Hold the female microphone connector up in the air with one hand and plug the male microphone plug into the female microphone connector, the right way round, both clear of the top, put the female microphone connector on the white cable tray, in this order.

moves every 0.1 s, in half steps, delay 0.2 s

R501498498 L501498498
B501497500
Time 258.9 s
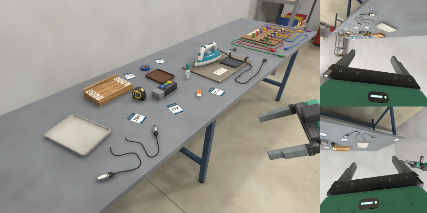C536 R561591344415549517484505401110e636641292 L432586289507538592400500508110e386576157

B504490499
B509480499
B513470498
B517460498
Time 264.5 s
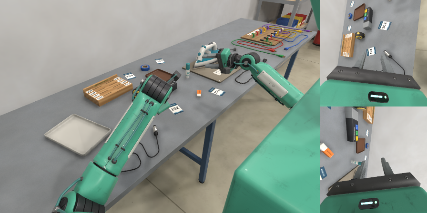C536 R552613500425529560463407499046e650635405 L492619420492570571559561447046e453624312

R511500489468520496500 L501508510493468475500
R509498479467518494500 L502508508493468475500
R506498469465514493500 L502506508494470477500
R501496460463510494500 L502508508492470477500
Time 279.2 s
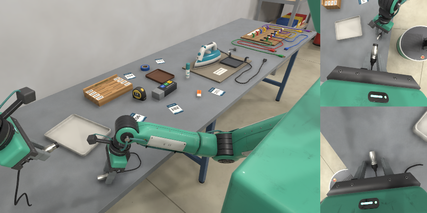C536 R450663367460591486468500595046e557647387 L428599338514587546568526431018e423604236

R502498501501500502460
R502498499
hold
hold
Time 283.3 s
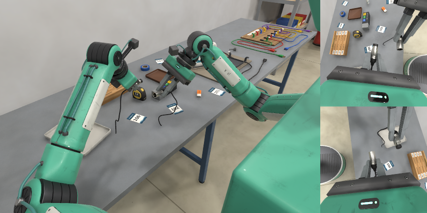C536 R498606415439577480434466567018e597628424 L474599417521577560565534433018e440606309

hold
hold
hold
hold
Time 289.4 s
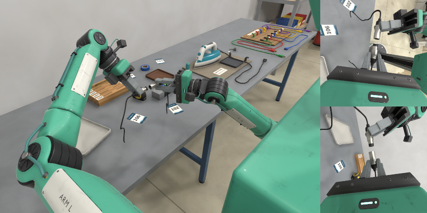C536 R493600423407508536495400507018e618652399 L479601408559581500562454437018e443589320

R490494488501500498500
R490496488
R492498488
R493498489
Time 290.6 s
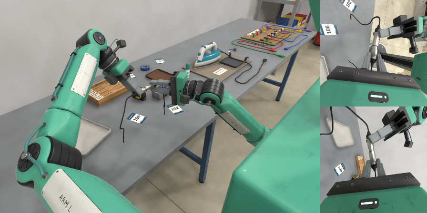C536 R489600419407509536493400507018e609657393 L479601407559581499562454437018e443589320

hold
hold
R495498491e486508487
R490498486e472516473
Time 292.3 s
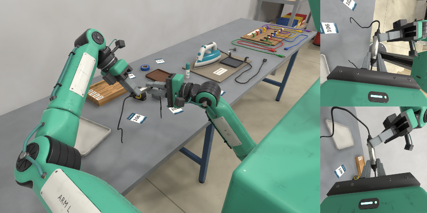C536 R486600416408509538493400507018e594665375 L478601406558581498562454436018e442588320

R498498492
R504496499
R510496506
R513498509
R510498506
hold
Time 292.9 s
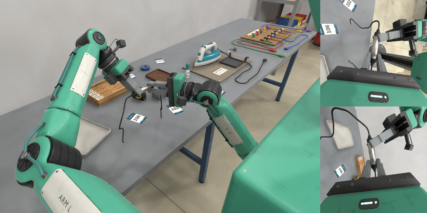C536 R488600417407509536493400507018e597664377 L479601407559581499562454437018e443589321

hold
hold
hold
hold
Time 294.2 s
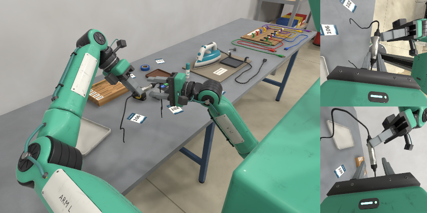C536 R488600417407508535494400507050e597665377 L479601407559581500562454437018e443589320

R603492511e600494518 L484496502499484504500
R603494536498500499500e606482531 L467496509498470509500
R589492546489500491500e584470549 L455498510499462513500
R569492541481500483500e553462564 L453500511499462513500
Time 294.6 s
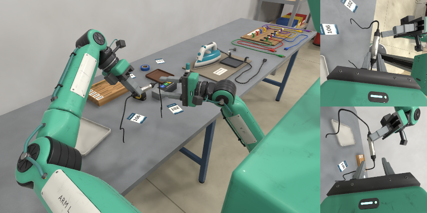C536 R504599418407508535494400507050e615663379 L477601408557582503568455442018e441588319

R541490530477500477500e513460577 L453498511499462511500
R524490520474500474500e485458583 L453496511499462511500
R514490515471500471500e471454585 L453496509499462513500
R514490513471500471500e470448581 L453496509499462513500
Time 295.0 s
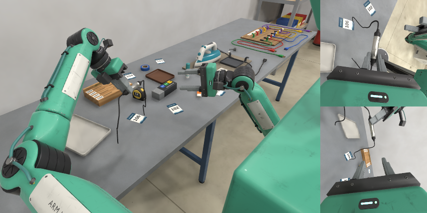C536 R516598426409525533481404520050e621656394 L468601411547587517585461463018e437586314

R515490510471500471500 L455498508499460511500
R516490512472500473500 L452498507499460511500
R516488512472500473500 L452496507499462511500
R515488510472500473500e487434566 L452496507499462513500
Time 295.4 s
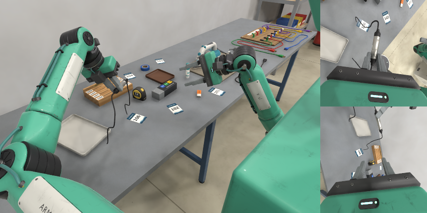C536 R520596429417549525462416540050e615645409 L458601414533590528594468489018e434584311

R517488510474500472500e513418571 L454496506499462513500
R517488510474500472500e529408569 L454496506499462513500
R519486509472500473500e530406562 L454494506499462511500
R519486509470500473500e527410553 L452496507499462511500
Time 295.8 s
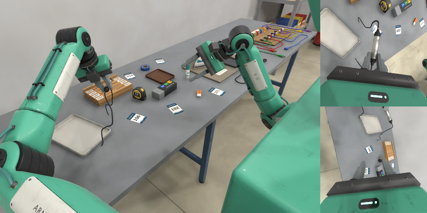C536 R523594432428569513448435555050e617629423 L447601416517593534596477516018e433581310

R519486509472500473500e521412546 L452498505497462511500
R517486508474500474500e514420538 L454496504497462513500
R511490503483500484500e506450521 L453496503499462513500
R504494499e500482506 L453496503499462513500
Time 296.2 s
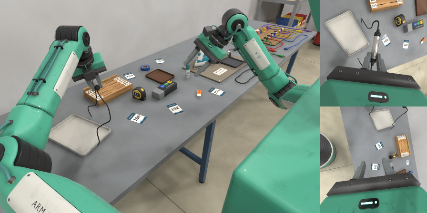C536 R527592435444583498437459566050e622611433 L437601418500594534589485543018e433577311

L453496503499462513500
L453494503499462513500
L452494501499462511500
L453498503497462511500
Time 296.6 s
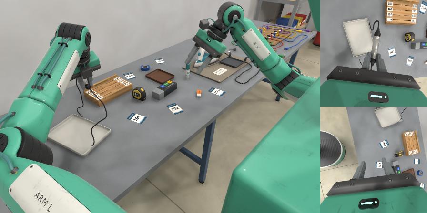C536 R527591435448585493435466568050e623608434 L427600420482593531575492566018e435574313

L455514502497462513500
L458538499499466513500
L472572495500478508500e507526509
L484598494501490504500
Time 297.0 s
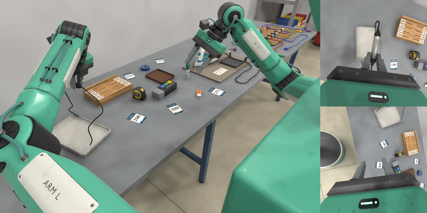C536 R527591435448585493435466568050e623609434 L418602421467592523555499584018e438573317

L493610491
L497610490500498500500
L497608490
L497606490
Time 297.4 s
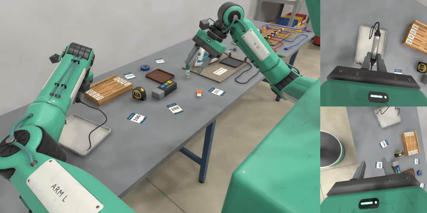C536 R527591435448585493435466568050e622609434 L414623420463591520548500588018e438584316

L497604490e512548497
L497600488e512542499
L497584490
L498566492
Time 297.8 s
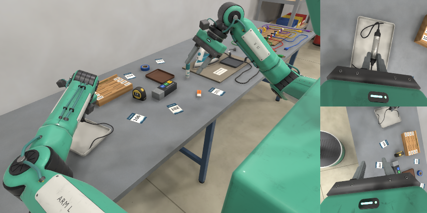C536 R527591435448585493435466568050e623608434 L414646419463591520548500588018e439594315

L499544496
L501530498
L501522498
L501522496
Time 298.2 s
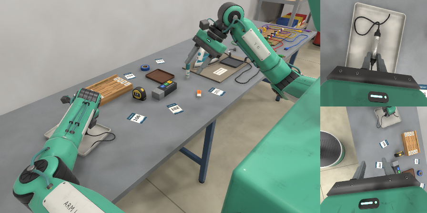C536 R527591435448585493435466568050e623609434 L413659418463591520548500588018e441600315

L501514496
hold
hold
hold
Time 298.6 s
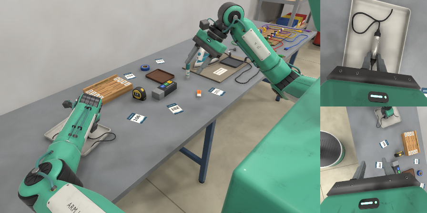C536 R527591435448585493435466568050e623609434 L413662418463591520548500588018e442601315

hold
R499498496
hold
R499498496
hold
hold
L501502498
L501506498
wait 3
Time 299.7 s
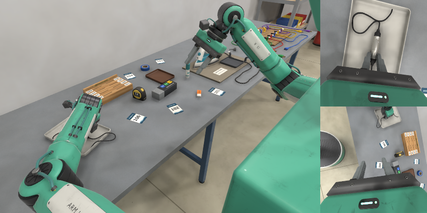C536 R527591435448585493435466568050e623609434 L413662418463591520548500588018e442602315

L501502498
L501498498
L501496498
L501496498500500500513
hold
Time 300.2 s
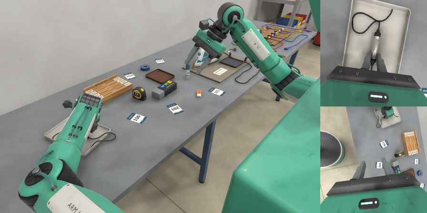C536 R527591435448585493435466568050e623609434 L413662418463591520548500588018e442601315

hold
hold
L499492496
L503464495
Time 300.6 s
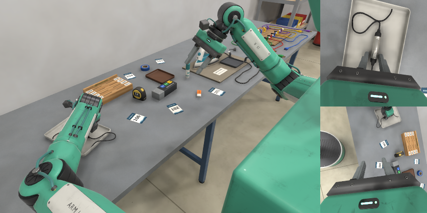C536 R527591435448585493435466568050e623609434 L414662418463591520548500588031e442601315

L506434492500500500519
L510414483e476460488
L511410472
L515406456
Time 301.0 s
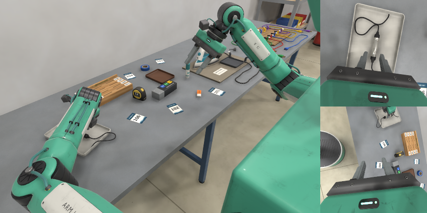C536 R527591435448585493435466568050e623609434 L415651417463591520548500588050e438597312

L518406443
L519406435
L520412438e469466455
L514446459
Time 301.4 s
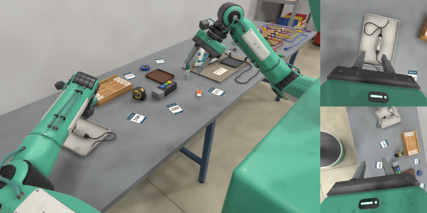C536 R527591435448585493435466568050e623609434 L418632406463591520548500588050e430590303

L503480482
L499500496499500498500
L500500500
hold
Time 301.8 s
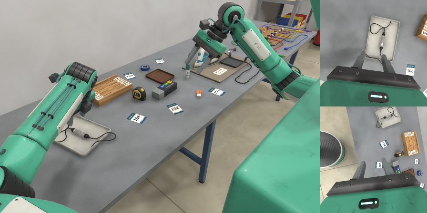C536 R527591435448585493435466568050e623609434 L420625401463591520548500588050e428587299

hold
hold
hold
hold
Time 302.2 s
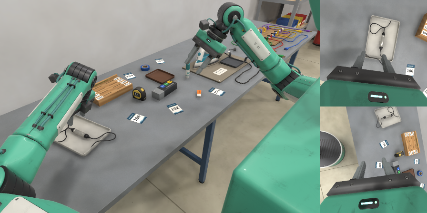C536 R527591435448585493435466568050e623609434 L420625401463591520548500588050e428587299

hold
hold
hold
hold
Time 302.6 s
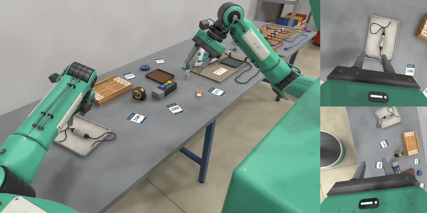C536 R527591435448585493435466568050e623609434 L420625401463591520548500588050e428587299

hold
hold
hold
hold
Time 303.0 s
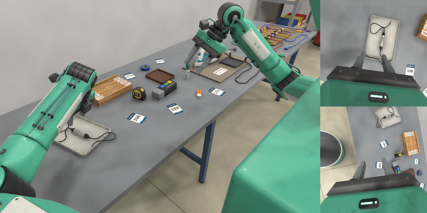C536 R527591435448585493435466568050e623609434 L420625401463591520548500588050e428587299

done
